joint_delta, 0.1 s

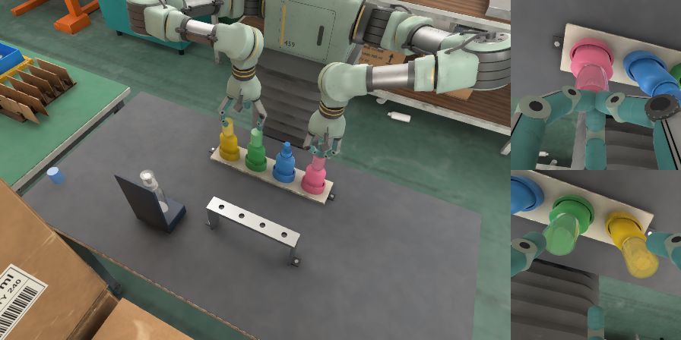R joints 100 24 -91 120 -114 108 -17, 385 -61 205, 0 0 -100, -20 -98 0, 96, tips 0 -56 147, 49 28 146, -48 28 146. L joints 116 41 -117 128 -105 83 10, 389 177 178, 2 -1 -100, 69 -73 2, 0, tips 0 6 141, 5 -3 142, -5 -3 142. Torso joints 409. Base. Camera 1012 274 861, -56 -26 -79, -44 90 1

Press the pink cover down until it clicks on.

R501499500498501501498501t500499500i500500500m500500500 L494500494498500499497506t500488494i482510487m517510488 B500500500
